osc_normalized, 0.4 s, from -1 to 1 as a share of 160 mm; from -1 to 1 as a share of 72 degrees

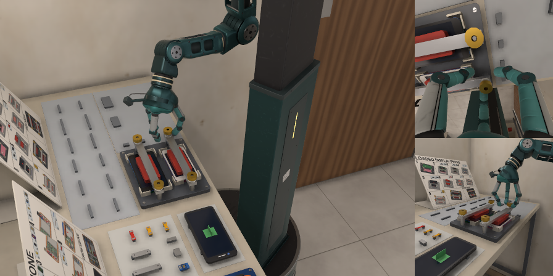R 122 278 68, 0 -1 -100, 28 -96 1, 48, tips 0 -29 152, 26 15 152, -33 19 154. Base. Camera -661 1200 1030, 43 -64 -63, -82 -58 3

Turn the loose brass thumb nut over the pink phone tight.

[-0.022, -0.268, 0.002, -0.001, -0.002, 0.047, 0.41, 0.000, -0.007, -0.001, 0.000, 0.000, 0.000, 0.000, 0.000, 0.000, 0.000, 0.000, 0.000]
